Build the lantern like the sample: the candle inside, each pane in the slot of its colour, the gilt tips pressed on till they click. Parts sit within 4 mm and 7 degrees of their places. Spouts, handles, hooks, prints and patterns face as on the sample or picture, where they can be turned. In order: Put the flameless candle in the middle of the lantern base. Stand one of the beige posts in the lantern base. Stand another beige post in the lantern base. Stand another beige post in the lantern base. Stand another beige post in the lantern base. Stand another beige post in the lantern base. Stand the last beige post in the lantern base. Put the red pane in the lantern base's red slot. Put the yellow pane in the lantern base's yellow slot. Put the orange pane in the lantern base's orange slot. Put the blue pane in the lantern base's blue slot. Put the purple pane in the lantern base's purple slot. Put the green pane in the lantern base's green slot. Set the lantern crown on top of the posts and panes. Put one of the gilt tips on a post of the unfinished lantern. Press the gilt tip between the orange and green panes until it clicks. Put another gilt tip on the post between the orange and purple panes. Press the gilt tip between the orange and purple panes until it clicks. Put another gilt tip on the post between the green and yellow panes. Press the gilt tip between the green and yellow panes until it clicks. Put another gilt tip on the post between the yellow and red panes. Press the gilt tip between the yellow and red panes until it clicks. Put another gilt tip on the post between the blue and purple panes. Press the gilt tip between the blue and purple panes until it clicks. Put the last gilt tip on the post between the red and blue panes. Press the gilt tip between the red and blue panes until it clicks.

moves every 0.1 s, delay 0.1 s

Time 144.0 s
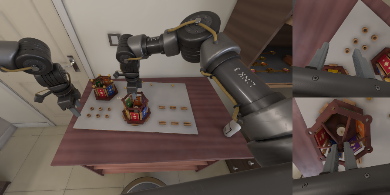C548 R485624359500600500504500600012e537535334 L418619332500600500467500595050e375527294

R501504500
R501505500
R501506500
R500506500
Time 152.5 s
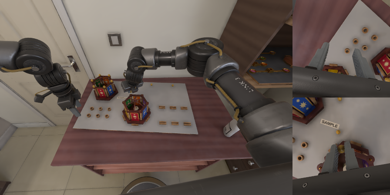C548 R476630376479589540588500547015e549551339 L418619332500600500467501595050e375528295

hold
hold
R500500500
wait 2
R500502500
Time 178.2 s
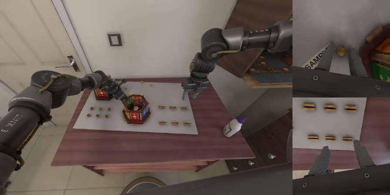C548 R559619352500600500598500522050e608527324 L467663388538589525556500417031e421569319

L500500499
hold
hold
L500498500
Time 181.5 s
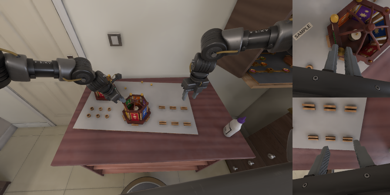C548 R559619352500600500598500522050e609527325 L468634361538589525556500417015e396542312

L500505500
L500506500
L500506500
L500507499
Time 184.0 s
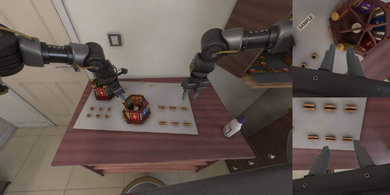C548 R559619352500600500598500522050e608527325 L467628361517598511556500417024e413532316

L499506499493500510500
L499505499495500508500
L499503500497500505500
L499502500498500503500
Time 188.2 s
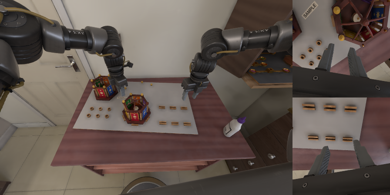C548 R559619351500600500598500522050e609527324 L467618360500600500556500417030e429524316

B501500508
B502500521
L498500500 B504500536
R496500501 B506500550
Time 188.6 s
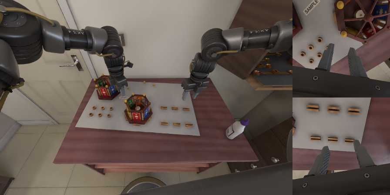C548 R558619352499600500598501522050e609527323 L466618360500600500556500417030e429524317

L496501500 B507500561
L497501500 B507500569
B508501573
R500499499 B508501574
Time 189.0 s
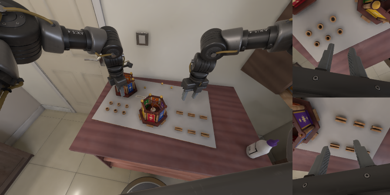C549 R558619351500600500598500522050e611527321 L466618360500600499556499417030e431524317

L500499499 B508501573
B507501568
B507500559
B506500547
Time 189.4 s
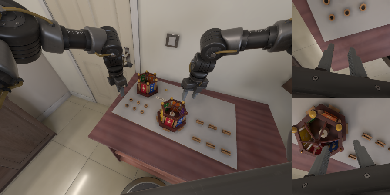C549 R558619352500600500598500522050e611527322 L466618360500600500556499417030e430524317

B504500535
L503499499 B502500520
R503500498
L503500499
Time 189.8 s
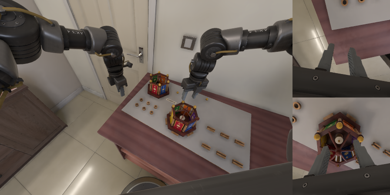C549 R558619352500600500598500522050e609527324 L467618360501600500556499417030e429524316

L502500500
hold
hold
L499500500
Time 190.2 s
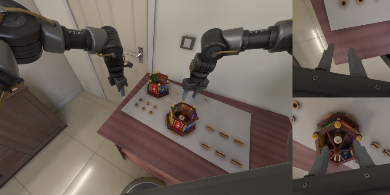C548 R559619351500600500598500522050e608527325 L467618360500600500556500417030e428524316

hold
hold
R501503504 L501500496
R501506509501500500481 L501500491500499500520
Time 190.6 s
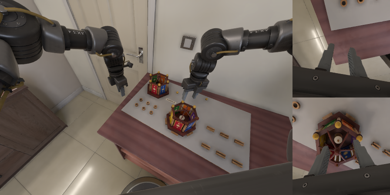C548 R559619352500600500598500522050e608527325 L467618360500600500556500417030e428524316

R501512518502500500500 L502501482500498500500
R501518526503500501500 L503501474500497500500
R503526536504500501500 L504502466500497500500
R504531544504500501500 L505502464500497500500
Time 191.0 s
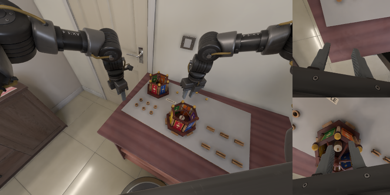C548 R559624359499600503598500522031e607530326 L468618353500600500558500419050e425524316

R504534549505500501500 L505502467500497500500
R504534551505500501500 L504501473500497500500
R504535552506500501500 L502501481
R504534551506500501500e474527513 L502500488499499500500
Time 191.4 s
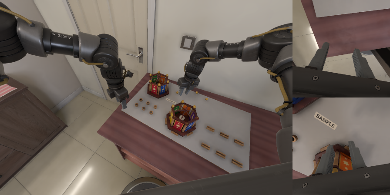C548 R561637378498600508598500522031e601539331 L469619341500600500561500421050e420523315

R504532547506500501500e475527511 L501500494
R503528543505500501500e475530510
R502524535504500501500e478531507
R501518528504500501500
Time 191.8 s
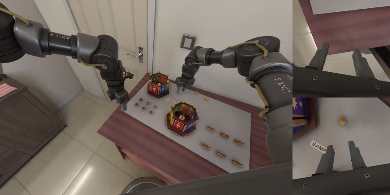C548 R562649395497599514598500522031e591550336 L470619338500600500562500421050e419523314

R501513518
R501507512
R500503506501500500500
R500501502
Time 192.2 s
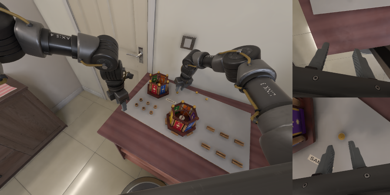C548 R563654402496599516597500522031e584558338 L470619338500600499562500421050e419523314

hold
hold
hold
R500503502
R500506504
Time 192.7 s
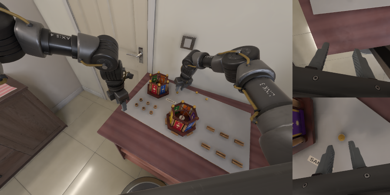C548 R563654402496598517597500522031e584558338 L470619338500600499562500421050e419523315

R500513507
R500517508
R499520506
R499517504
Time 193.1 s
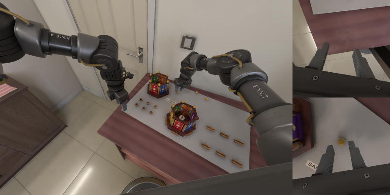C548 R563658405496599517598500522031e580563338 L470619339500600499562500421050e419523315

R500513502
R500507501
hold
hold
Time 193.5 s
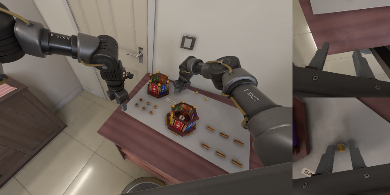C548 R563664406496599517598500522031e576568338 L470619338500600499562500421050e419523314

R500500500
R500500500500500500469
hold
hold
hold
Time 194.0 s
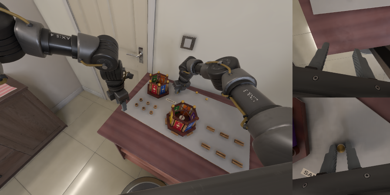C548 R563664406496598517597500522016e575568338 L470619338500600499562500421050e419523315

hold
hold
R500497500
R500492500
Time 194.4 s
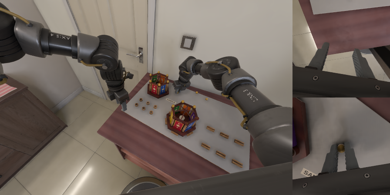C548 R563664406496598517597500522015e575568338 L470619338500600499562500421050e419523315

R500482500
R499471498
R498462492
R494455481
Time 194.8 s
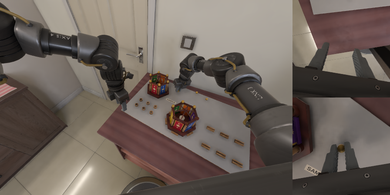C549 R563658406496598517598500522015e578563338 L470619338500600499562500421050e419523314

R490455469
R487459458
R485465451
R484471447e528473488
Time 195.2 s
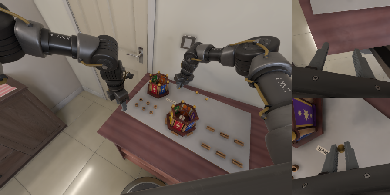C548 R559641396496598518597500522015e592548336 L470619338500600499562499421050e419523315

R483475445
R482479443
R481481442
R481483442
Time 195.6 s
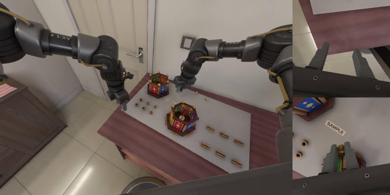C548 R553631375496598518597500522015e602539331 L470619339500600499562500421050e419523315

R481486442e500487497
R482489442e495486499
R482494442
R483500445
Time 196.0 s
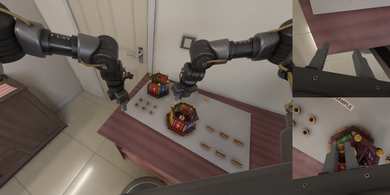C548 R546625354496598518597500522015e603534329 L470619338500600499562500421050e419523315

R486509455
R489517467
R493520481
R497517491
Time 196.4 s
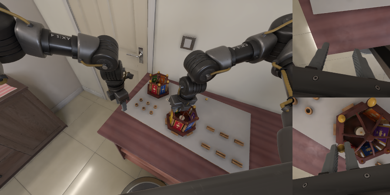C548 R540627336496598517597500522015e597534332 L470619339500600499562500421050e420523315

R499511496
hold
R500501499
hold
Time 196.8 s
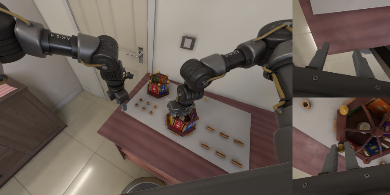C548 R539632333496598517597500522015e595538333 L470619338500600499562500421050e419523314

hold
hold
R501502500
R501503500
R501505500
